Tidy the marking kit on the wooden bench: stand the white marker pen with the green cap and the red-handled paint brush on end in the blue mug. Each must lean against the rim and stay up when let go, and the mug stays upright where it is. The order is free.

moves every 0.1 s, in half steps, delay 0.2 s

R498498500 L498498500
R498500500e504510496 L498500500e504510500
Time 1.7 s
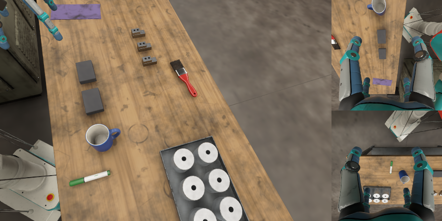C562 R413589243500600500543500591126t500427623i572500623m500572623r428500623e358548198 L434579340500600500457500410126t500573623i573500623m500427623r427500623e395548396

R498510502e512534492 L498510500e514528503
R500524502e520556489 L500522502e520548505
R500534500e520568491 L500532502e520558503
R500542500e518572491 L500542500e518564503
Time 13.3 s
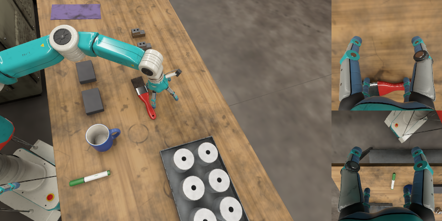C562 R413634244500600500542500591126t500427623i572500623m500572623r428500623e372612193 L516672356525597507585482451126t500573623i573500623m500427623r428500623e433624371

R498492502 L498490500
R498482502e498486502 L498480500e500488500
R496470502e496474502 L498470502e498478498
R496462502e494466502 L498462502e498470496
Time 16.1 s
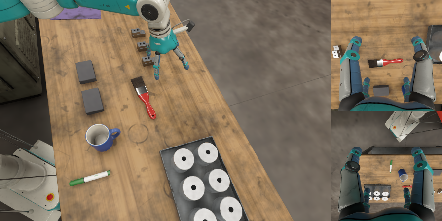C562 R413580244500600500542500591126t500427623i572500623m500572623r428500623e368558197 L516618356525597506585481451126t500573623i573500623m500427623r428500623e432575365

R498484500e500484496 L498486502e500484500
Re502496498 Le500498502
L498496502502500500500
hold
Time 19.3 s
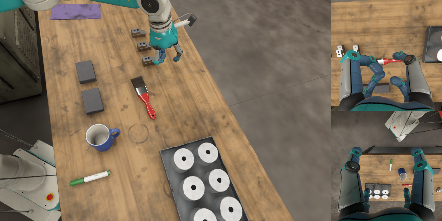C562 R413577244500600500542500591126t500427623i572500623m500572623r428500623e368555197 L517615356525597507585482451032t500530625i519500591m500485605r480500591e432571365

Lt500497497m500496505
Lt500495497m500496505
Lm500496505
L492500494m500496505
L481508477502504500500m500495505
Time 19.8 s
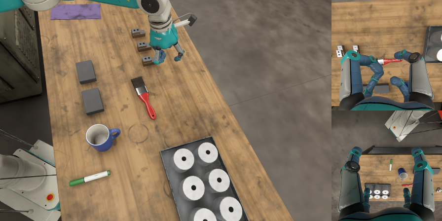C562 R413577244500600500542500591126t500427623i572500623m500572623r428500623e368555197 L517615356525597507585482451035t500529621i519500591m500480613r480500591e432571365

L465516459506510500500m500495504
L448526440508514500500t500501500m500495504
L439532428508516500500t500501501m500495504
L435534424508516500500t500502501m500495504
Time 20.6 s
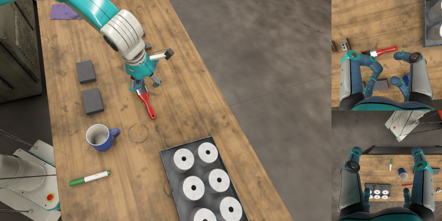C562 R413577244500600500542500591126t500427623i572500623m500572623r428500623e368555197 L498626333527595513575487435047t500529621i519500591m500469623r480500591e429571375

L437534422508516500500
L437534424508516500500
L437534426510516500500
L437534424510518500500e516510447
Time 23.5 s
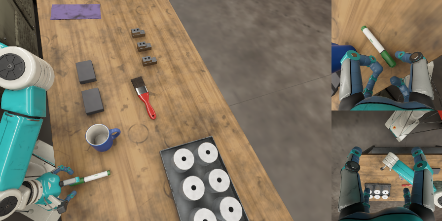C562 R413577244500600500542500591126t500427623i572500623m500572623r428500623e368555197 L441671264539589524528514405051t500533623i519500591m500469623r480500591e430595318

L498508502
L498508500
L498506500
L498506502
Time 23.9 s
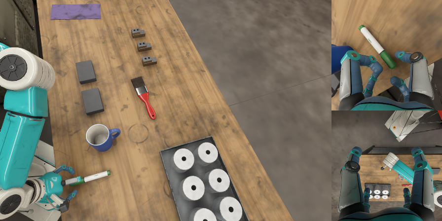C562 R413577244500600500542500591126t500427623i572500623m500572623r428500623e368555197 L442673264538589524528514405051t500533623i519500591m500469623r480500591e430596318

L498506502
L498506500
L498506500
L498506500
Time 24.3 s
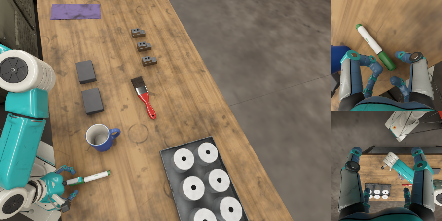C562 R413577244500600500542500591126t500427623i572500623m500572623r428500623e368555197 L442675264538589524528514405051t500533623i519500591m500469623r480500591e430597318

L498498500
L498496502t500501501
hold
hold
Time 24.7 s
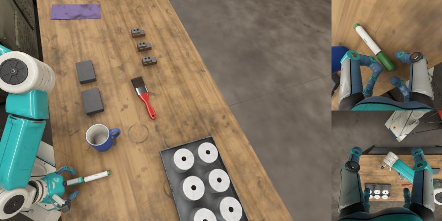C562 R413577244500600500542500591126t500427623i572500623m500572623r428500623e368555197 L442675264538589524528514405051t500533623i519500591m500469623r480500591e429598318

hold
Lt500499499
Lm500501500
Lt500495500m500509502
Lt500483501
Lm500511500
Lm500514498
Lt500496499m500514496
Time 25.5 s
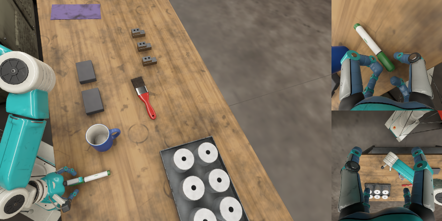C562 R413577244500600500542500591126t500427623i572500623m500572623r428500623e368555197 L442675264538589524528514405033t500522624i519500591m500475625r480500591e429598318

Lm500514496
Lt500496497m500514495
Lt500493495m500514494
Lm500516492
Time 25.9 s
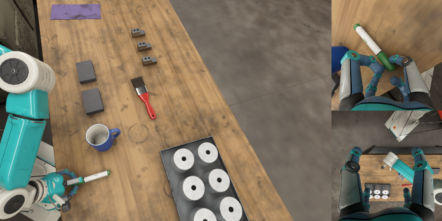C562 R413577244500600500542500591126t500427623i572500623m500572623r428500623e368555197 L442675264538589524528514405016t500517624i519500591m500488623r480500591e429598318

Lt500492494
Lt500491493
Lt500489492
hold
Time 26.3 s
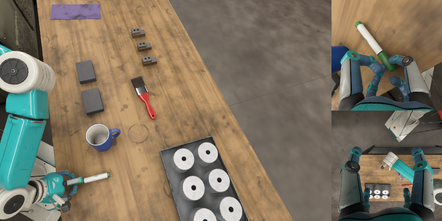C562 R413577244500600500542500591126t500427623i572500623m500572623r428500623e368555197 L442675264538589524528514405011t500514621i519500591m500490623r480500591e429598318

L498488500
L498472500
L502446504496492508500
L506420508487480520500
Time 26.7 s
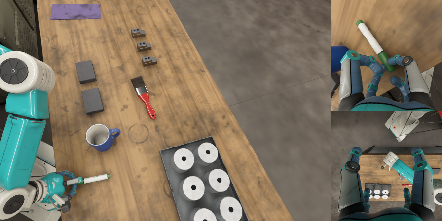C562 R413577244500600500542500591126t500427623i572500623m500572623r428500623e368555197 L441674264538589524528514405010t500514619i519500591m500490623r480500591e430596318

L512410512481470529500
L513412514479466535500
L515412519479464537500
L515414521479464537500
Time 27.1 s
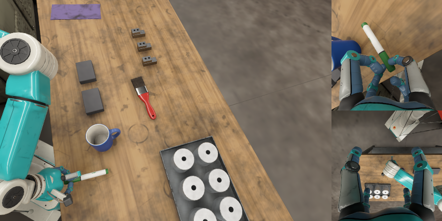C562 R413577244500600500542500591126t500427623i572500623m500572623r428500623e368555197 L443658266519596519541510409010t500513619i519500591m500490623r480500591e434588328

L517414523477464537500
L519416525477464535500
L523420529479464535500
L529424535479464537500
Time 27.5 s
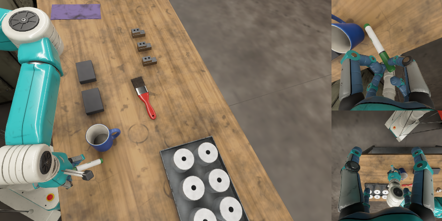C562 R413577244500600500542500591126t500427623i572500623m500572623r428500623e368555197 L446639270487599502562510422009t500512619i519500591m500490623r480500591e436584341

L536440545477464537500
L544458558477464535500
L544474560479468533500
L540486553483472529500
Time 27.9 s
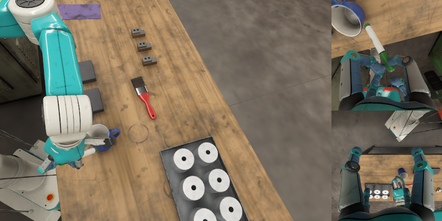C562 R413577243500600500542500591126t500427623i572500623m500572623r428500623e368555197 L453624278463590479578518440010t500513619i519500591m500490623r480500591e435584354

L532494543487478522500
L523498533489484516500
L513498520494490510500
L504496508
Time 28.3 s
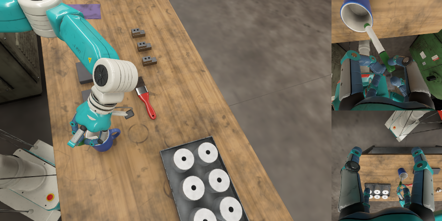C562 R413577244500600500542500591126t500427623i572500623m500572623r428500623e368555197 L461622287452579461583527452010t500512619i519500591m500489624r480500591e434586360

hold
hold
hold
L496504506506500498500
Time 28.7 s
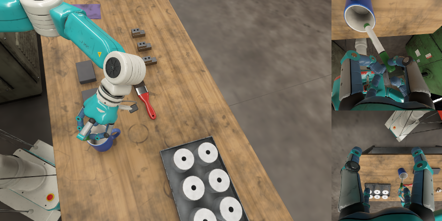C562 R413577243500600500542500591126t500427623i572500623m500572623r428500623e368555197 L462622290451575457584529455010t500512619i519500591m500489623r480500591e434587361

L496510510510500496500
L495520514512500494500
L496530514512500494500
L498540512
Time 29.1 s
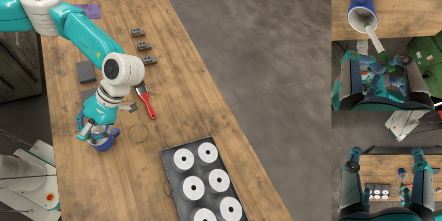C562 R413577243500600500542500591126t500427623i572500623m500572623r428500623e368555197 L462624291452578460585530456010t500513619i519500591m500489623r480500591e434587362

L500544508
L500548506
L500548506
L498546506
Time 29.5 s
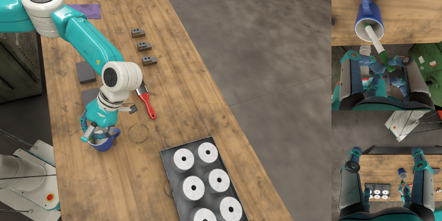C562 R413577244500600500542500591126t500427623i572500623m500572623r428500623e368555197 L462634293453581464585530457009t500512619i519500591m500489624r480500591e434591363

L498546506
L500538504
L500530504
L500520502
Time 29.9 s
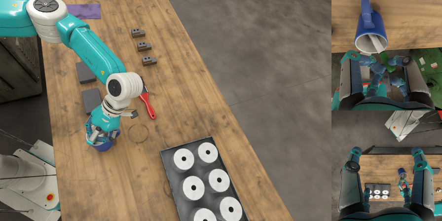C562 R413577244500600500542500591126t500427623i572500623m500572623r428500623e368555197 L462644294453581464585530457010t500513618i519500591m500489623r480500591e433596362

L498512502
L498504502
hold
hold
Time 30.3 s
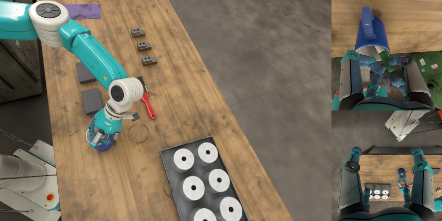C562 R413577244500600500542500591126t500427623i572500623m500572623r428500623e368555197 L463649295453581464585530458010t500512619i519500591m500489624r480500591e433598362

Lt500506500m500499499
Lt500519501m500491500
Lm500491500
Lt500521502m500491499
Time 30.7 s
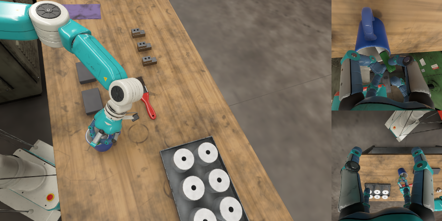C562 R413577244500600500542500591126t500427623i572500623m500572623r428500623e368555197 L463649295454581464585530457017t500519619i519500591m500489622r480500591e433598362

Lt500515501m500489500
Lt500508501m500488501
Lt500502501m500486501
Lm500485501
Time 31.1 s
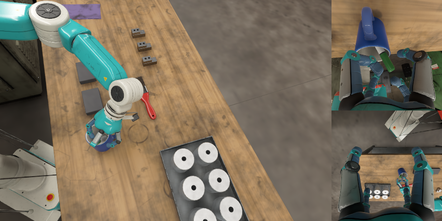C562 R413577244500600500542500591126t500427623i572500623m500572623r428500623e368555197 L463649295454581464585530457051t500540621i519500591m500476623r480500591e433598362

Lt500501501m500485500
Lt500503502
hold
hold
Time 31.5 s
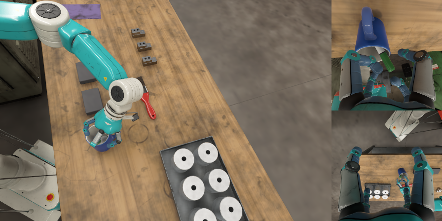C562 R413577244500600500542500591126t500427623i572500623m500572623r428500623e368555197 L463649295454581464585530457069t500541622i519500591m500459623r480500591e433598362

L506474506
L514446512
L521414515
L526394513498498500500
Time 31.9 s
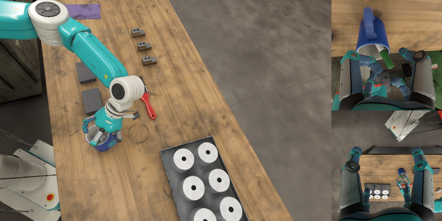C562 R413577244500600500542500591126t500427623i572500623m500572623r428500623e368555197 L464644296454581464585530457072t500543623i519500591m500457623r480500591e433595362

L528396495488490500500
L527416475476482503500
L529432463462474505500
L532444455454466506500
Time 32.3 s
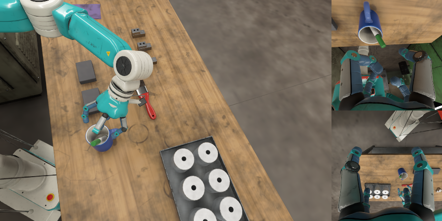C562 R413577244500600500542500591126t500427623i572500623m500572623r428500623e368555197 L471623295456577453588527461073t500543623i519500591m500457623r480500591e434587361

L538448455454460508500
L541448461456460508500
L549446470456458510500
L555446478457456514500
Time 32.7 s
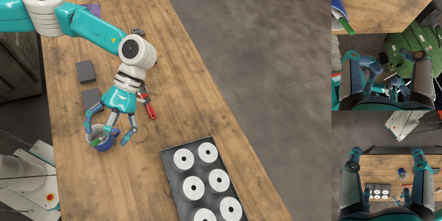C562 R413577244500600500542500591126t500427623i572500623m500572623r428500623e368555197 L479611284470552420595522479073t500543623i519500591m500457623r480500591e433591364

L560446488459454517500
L564446498461454517500
L568450512463452519500
L571454523463452521500
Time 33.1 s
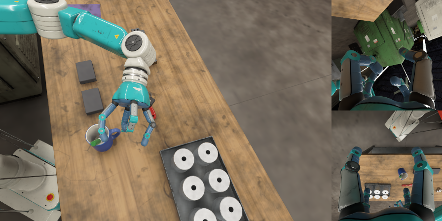C562 R413577244500600500542500591126t500427623i572500623m500572623r428500623e368555197 L494598280496522403595531503073t500543623i519500591m500457623r480500591e432596367

L571462533467454523500
L573468539469452525500
L572474549469452527500
L570484559471452529500
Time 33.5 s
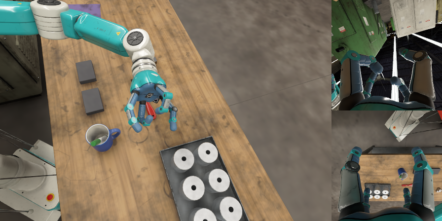C562 R413577244500600500542500591126t500427623i572500623m500572623r428500623e368555197 L511590287530500405582551526073t500543623i519500591m500457623r480500591e430600370

L568494566471452531500
L564504568473454533500
L557512574475456533500
L551520578477456535500
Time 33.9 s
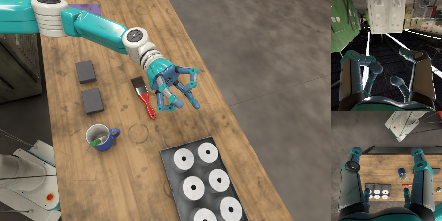C562 R413577244500600500542500591126t500427623i572500623m500572623r428500623e368555197 L527589301562493422555575537073t500543623i519500591m500457623r480500591e429600374

L543532580479456537500
L537540581479458539500
L527550579479460541500
L519556583480458543500
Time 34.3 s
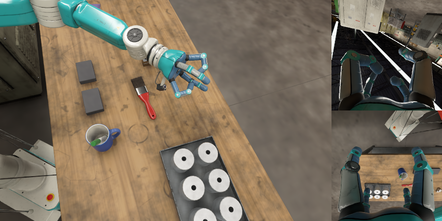C562 R413577244500600500542500591126t500427623i572500623m500572623r428500623e368555197 L538596318585503447519592535073t500543623i519500591m500457623r480500591e428592379

L507564580482460545500
L497568576484464547500
L488568566484468545500
L480566557486470544500e503448476
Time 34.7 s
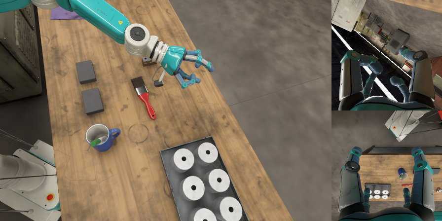C562 R413577244500600500542500591126t500427623i572500623m500572623r428500623e368555197 L541611336592528471478595521073t500543623i519500591m500457623r480500591e428577379

L476556543491476536500e505456472
L479536529493482526500e503466476
L481526519493488520500
L481526517495490518500
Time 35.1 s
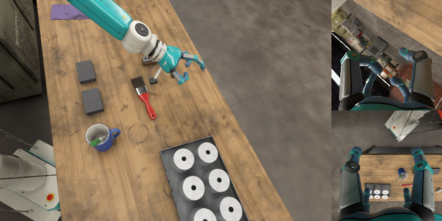C562 R413577244500600500542500591126t500427623i572500623m500572623r428500623e368555197 L538622346587547483453588508073t500543623i519500591m500457623r480500591e428569375

L483522515495492516500
L483522517495490516500e505484476
L481522519495488518500e500498498
L461542527491482534500e495520532
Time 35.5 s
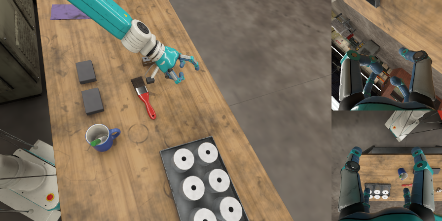C562 R413577243500600500542500591126t500427623i572500623m500572623r428500623e368555197 L534629350580558488441581500073t500543623i519500591m500457623r480500591e429563369

L439560532486478548500e490538554
L423564531484478555500e488538550
L417556525484478557500e489524532
L413548517484480557500e495516518
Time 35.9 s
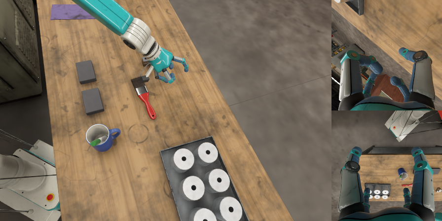C562 R413577244500600500542500591126t500427623i572500623m500572623r428500623e368555197 L523641356559580493420557483073t500543623i519500591m500457623r480500591e427568377

L413542513484482557500e498516510
L420540509486486556500
L430542505486490550500
L446554502491494530500
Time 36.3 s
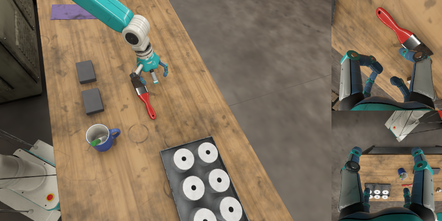C562 R413577244500600500542500591126t500427623i572500623m500572623r428500623e368555197 L504652359521597488407516467073t500543623i519500591m500457623r480500591e427572380

L466562501
L482556501
L494542502
L500522500
